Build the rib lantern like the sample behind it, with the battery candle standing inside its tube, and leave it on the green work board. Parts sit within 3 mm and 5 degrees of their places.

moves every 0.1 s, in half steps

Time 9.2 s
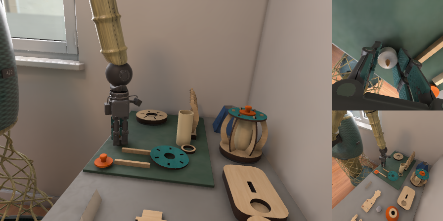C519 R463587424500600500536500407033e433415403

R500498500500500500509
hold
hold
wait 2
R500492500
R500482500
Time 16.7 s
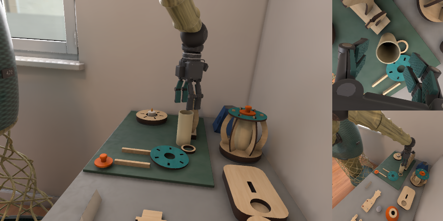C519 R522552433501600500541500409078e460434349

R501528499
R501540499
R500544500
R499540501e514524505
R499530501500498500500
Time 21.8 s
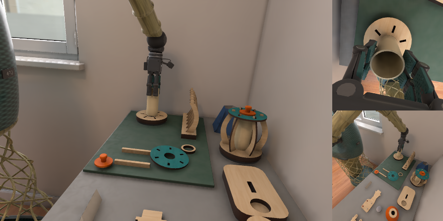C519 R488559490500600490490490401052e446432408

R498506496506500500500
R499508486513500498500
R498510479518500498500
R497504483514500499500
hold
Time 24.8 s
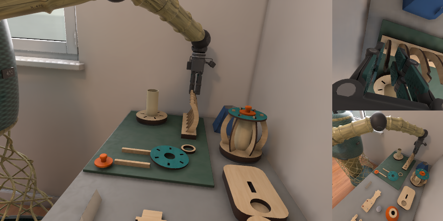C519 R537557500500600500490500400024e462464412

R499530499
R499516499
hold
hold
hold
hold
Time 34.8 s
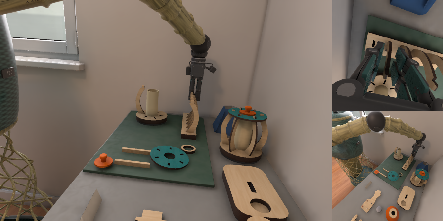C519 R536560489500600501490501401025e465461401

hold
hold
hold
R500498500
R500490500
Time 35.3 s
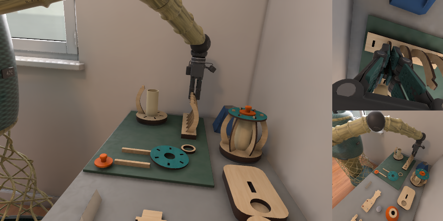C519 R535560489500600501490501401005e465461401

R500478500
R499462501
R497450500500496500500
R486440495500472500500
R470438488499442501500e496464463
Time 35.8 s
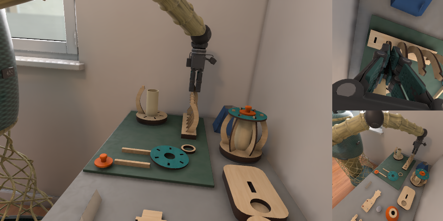C519 R534549489500600501498501400005e464454399

R456440486499420501500e499464450
R450446484500408500500e504466446
R448454485500402500500e502470445
R447460487500400503500e504480446
R446468485500398503500e506488449
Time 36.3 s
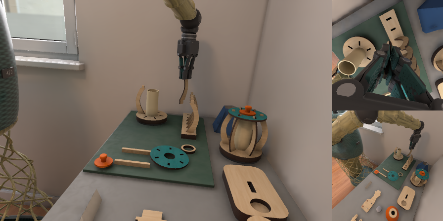C519 R523537485501600500567499426005e464445384

R450472484499398501500e506494449
R448478482499398501500e508500450
R447482484499398501500e509504452
R447488484500398503500e511508453
R448492485500398503500e511512456
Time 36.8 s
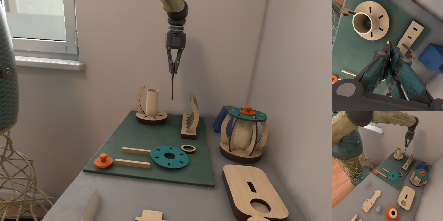C519 R507530480500600500598500521005e466445371

R448498485499398501500e513516460
R446502485499400501500e513520463
R446508485501398501500e514524461
R447514484501400501500e514528464
R448522482499400501500e516534468
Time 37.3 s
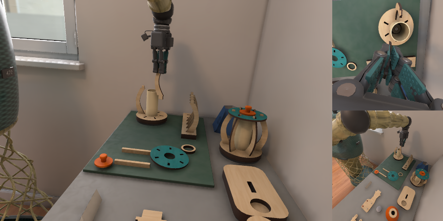C519 R493531476501600500539499592005e469450360

R448530485499400501500e516536474
R450540486499400501500e517540475
R453546486501402501500e518544478
R456552486501406501500e518548481
R460556487500414500500e516548485
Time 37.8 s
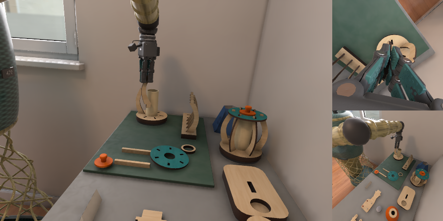C519 R481541472501600500458500591005e474461354

R467552491499434501500e512538492
R477542495499454501500e510532498
R489522498500476500500
R496508499
hold
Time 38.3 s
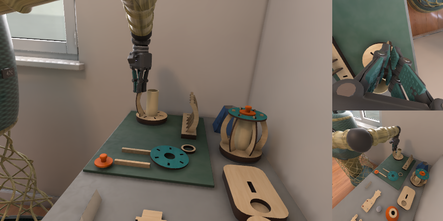C519 R475551470501600500422500562005e476468353

R499500501500500500500
R501500501
R507500510
R513500518
R515504522
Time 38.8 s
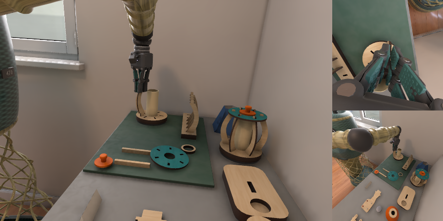C519 R476551472500600500422500562005e476468354

R516506521
R512508514
R506508505
R501514501
R499520501e504514501
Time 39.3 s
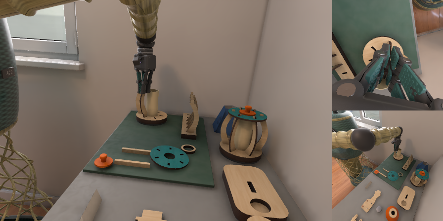C519 R479554475501600500422500562005e476470358

R499524501e504516501
R500524500e503514503
R500516500e503512500
Re501504499
hold
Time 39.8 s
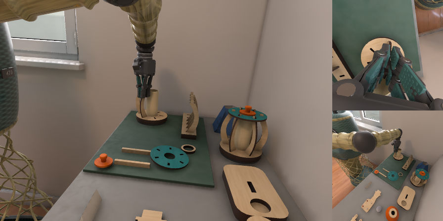C519 R479558475501600500422500562005e477473358

hold
R500504500500500500516
hold
hold
hold
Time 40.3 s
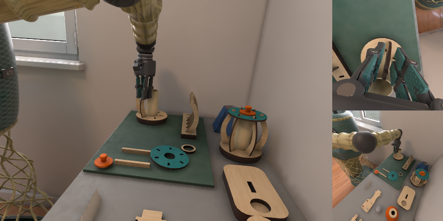C519 R479559475500600500422500562022e477473358

R497494500
R500480500
R500464500
R500446500e493474496
R501436501500506500500e491470495
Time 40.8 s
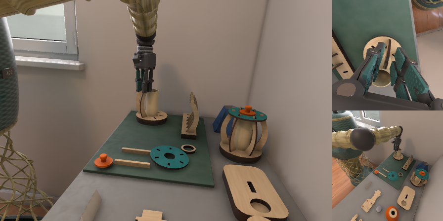C519 R478550475501600500422500563022e476469357

R516440501500534500500e490466496
R531448502500564500500e489464503
R544464503500586500500e489468509
R553476505500598500500e488466513
R554484504500604500500e489470517
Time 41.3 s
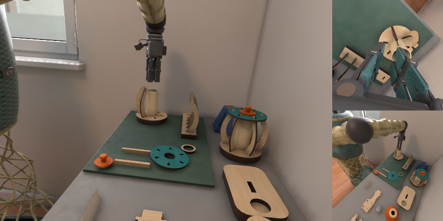C519 R489539476500600500481500598022e473460358

R551488504499606499500e488470519
R547492502499604499500e488474519
R547494502500604500500e488474519
R547496502500606500500e488474522
R544496503500604497500e490476523
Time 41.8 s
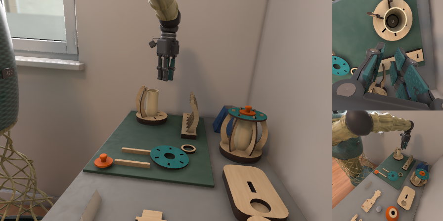C519 R502537477499600500572501570022e470453364

R544498503500604497500e488478525
R543500504500604500500e487478526
R544500503500604500500e487480529
R544500503499604499500e488482530
R544502503499604499500e489484533
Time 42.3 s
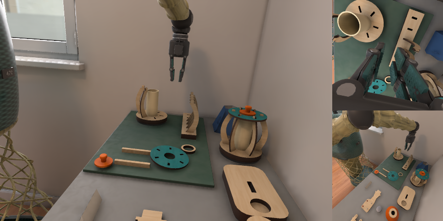C519 R514537478499600500598501480022e467448371

R547502502500606497500e487484534
R548504504500604497500e487488537
R548508504499604499500e489494541
R553512505500606500500e492500544
R554518504500602497500e495506544
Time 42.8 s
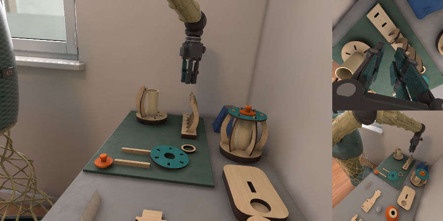C519 R526539478499600500547500411022e464446382

R550530502500596497500e496514543
R538546503499584499500e499522540
R523560502500550500500e507528525
R507568501e510530512
R499560499e510526504
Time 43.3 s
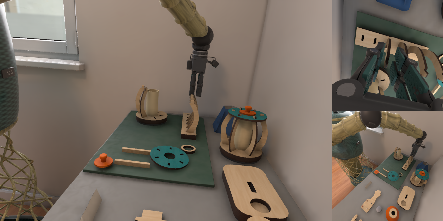C519 R535552479499600500489500401022e465452390

R497546500e509522502
R500528500500500497500
R499518499
hold
hold
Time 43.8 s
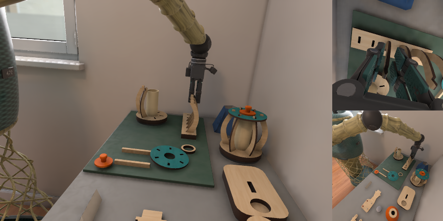C519 R534560479500600500489500401022e467456391

hold
R500500503500500500478
hold
hold
hold
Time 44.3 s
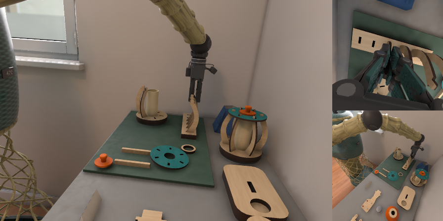C519 R534560479500600500489500401005e467456391

hold
hold
R499494499
R499484499
R500470500
R500456500
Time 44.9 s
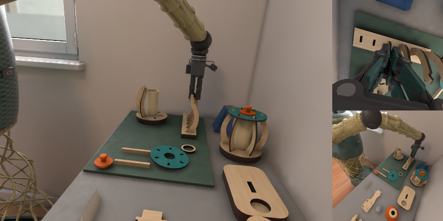C519 R534556479500600500489500401005e466454391

R493442510500488500500
R480434525499466501500e491482498
R461440543499444501500
R443456556500424500500
R427476561500410500500e493492510
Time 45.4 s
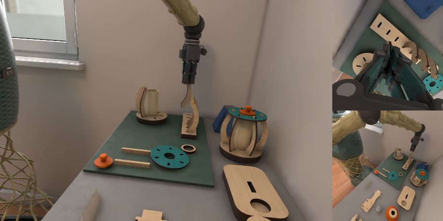C519 R525541489501600500536500407005e463448392

R419492556500404500500e499500504
R417506546501400501500e503506500
R418514539500400503500e506512497
R414520535500402503500e510516495
R412526530500404500500e510516495
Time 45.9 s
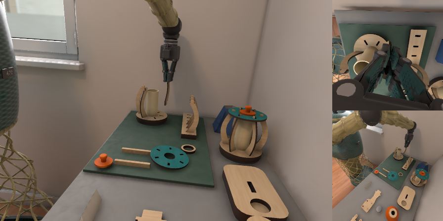C519 R502544500501600500596499473005e464450392

R410528526500408500500e508518497
R408532523501414501500e507516501
R417526522501432501500e506514505
R436516520500456500500e503510508
R458508513499474501500e500506508
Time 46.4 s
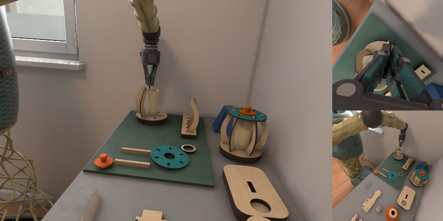C519 R481551506501600500594499534005e465453393

hold
hold
hold
R500500500
R500500500
R502502491
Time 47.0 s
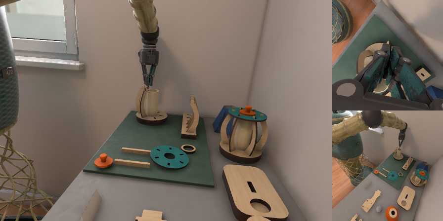C519 R480551506500600500593500536005e465453394

R506504479
R507506474
R508506477
R505508486
R503510494
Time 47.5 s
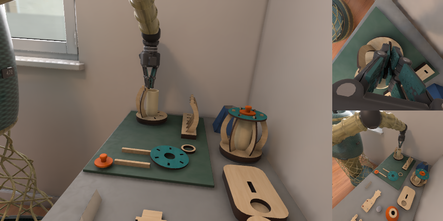C519 R482553501500600500593500536005e466453389

R501514499
R500518500
R499524499e507518498
R499524499e507518501
R500516500
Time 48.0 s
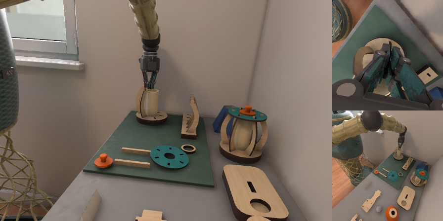C519 R482558501500600500593500536005e467456389

hold
hold
R500504500500498500516
hold
hold
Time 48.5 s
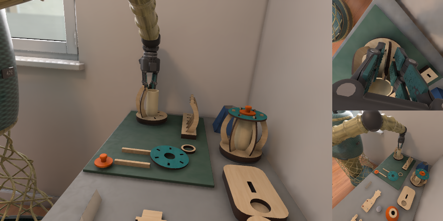C519 R482559501500600500593500537022e467456390

hold
R499494501
R500480500
R500464500
R500446500
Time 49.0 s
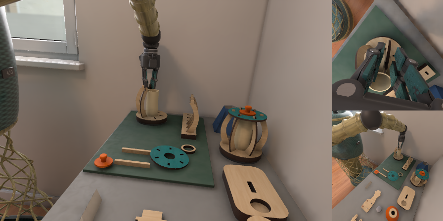C519 R482553501500600500593500537022e467454389

R501438499500502500500e492474485
R514446485500512500500
R529460469500526500500
R546464450501544501500
R556466437500558500503e494468451
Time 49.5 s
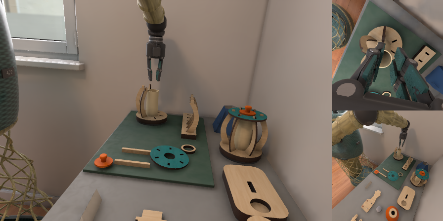C519 R489541493500600501599500513022e465446382

R565466429500572500503e491466451
R565474429500580500500e488468457
R562480432500582500500e489470465
R562486432499586501500e487472469
R564490431497586500500e488474475
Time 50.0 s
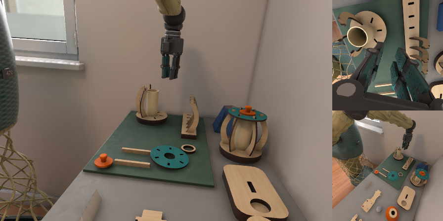C519 R505535476500600501585500447025e462438371

R564496431499586499500e489478476
R564502431499584499500e491482478
R565510429500584500500e494488483
R565520429500580500500e498494485
R564530431499574499500e504502487
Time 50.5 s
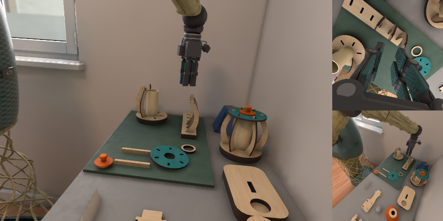C519 R524538455500600500516500401025e460434365

R552544444499558499500
R538556459500542500500
R519566479500522500500
R505570494499508499500
R499560501e515528511
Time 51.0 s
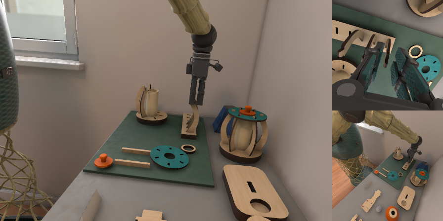C519 R531554448500600500489500401025e464440365

R499546501
R497530500
R497516500
hold
hold
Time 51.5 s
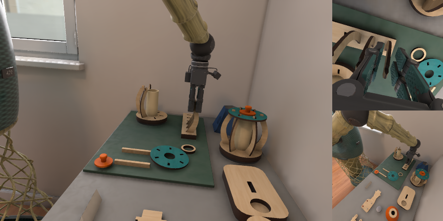C519 R531560448500600500489500401025e465443366

hold
hold
R500500500500500500475
hold
hold
hold
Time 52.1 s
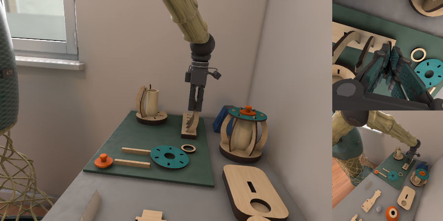C519 R531560447500600500489500401005e465443366

hold
hold
R499494501
R499484501
R500470500
R500454500
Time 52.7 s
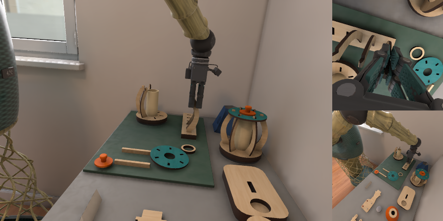C519 R531556448500600500489500401005e464442366

R492446506500508500500
R474442514500524500500e475460504
R450448527500546500500e464446518
R427464541500566500500e452436543
R413486550499578501500e444436563
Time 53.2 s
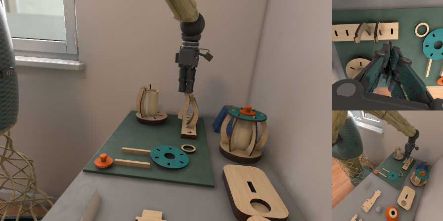C519 R521544453500600500459501409005e456429370

R410508553499584501500e444446576
R416524547500580500500
R422532543501572501500
R432530538501556501500
R449520529500536500500
